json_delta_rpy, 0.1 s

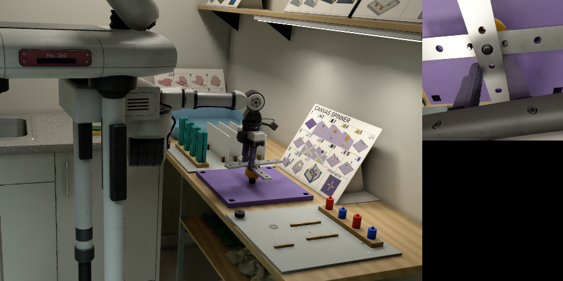R 718 243 103, 0 1 -100, 3 -100 -1, 30. Base. Camera -193 -1187 644, 45 85 -27, 89 -45 6

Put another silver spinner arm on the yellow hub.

{"arm": {"position": {"x": 0.1, "y": 0.3, "z": -1.9}, "grip": 0.00}}
